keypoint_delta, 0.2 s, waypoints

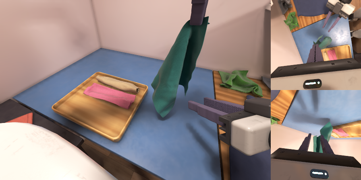R 191 251 217, -19 54 82, -97 1 -24, 42. L 137 45 290, 25 94 22, -52 32 -79, 2. Base. Head 32 42. Camera 397, 0 67 74, 100 0 0

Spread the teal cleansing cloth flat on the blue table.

R481501505517493502515493513 L500500500497501496502498503 B500500500 E501500
